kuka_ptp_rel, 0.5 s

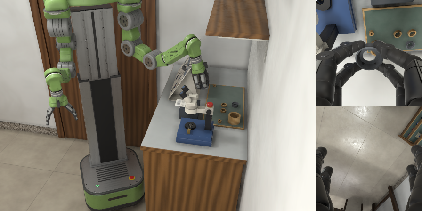R joints 14 -38 69 87 110 160 6, 372 -268 125, 0 0 -100, 0 100 0, 126, tips 18 -74 147, 18 74 147, -18 74 147, -18 -74 147. L joints 33 0 64 65 110 149 46, 476 500 247, 15 27 -95, -82 57 3, 11, tips 19 13 146, 18 -14 145, -18 -14 145, -18 15 145. Torso joints 844. Base. Camera 1938 -200 1155, -81 24 -54, 29 96 -1

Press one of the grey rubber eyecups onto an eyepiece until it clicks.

L: PTP_REL {A1 -17.40, A2 -3.54, A3 6.91, A4 5.58, A5 -16.04, A6 1.90, A7 9.04}
L: GRIP(0.0)
